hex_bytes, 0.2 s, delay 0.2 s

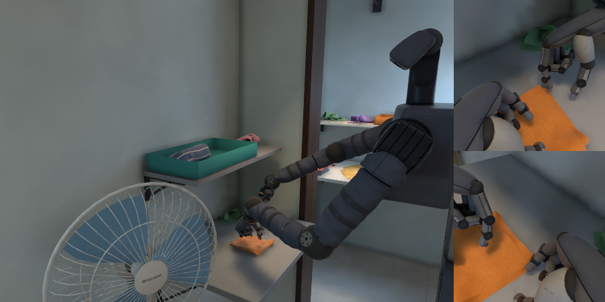R 127 627 1339, 13 88 -46, -99 16 2, 20, tips 15 22 124, 15 71 126, 6 43 74, -10 40 66, -22 39 60. L 111 611 1237, 40 88 25, 68 -10 -73, 19, tips 15 -23 124, 15 -71 125, 6 -43 74, -10 -40 66, -21 -39 59. Base. Camera 1419, 0 21 98, 100 0 0

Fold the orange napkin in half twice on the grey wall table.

7EC80B825800800800CB680080080080080080080080080080080080080080080088280A88279885684ECB9800800800800800800800800800800800800800800800800800800
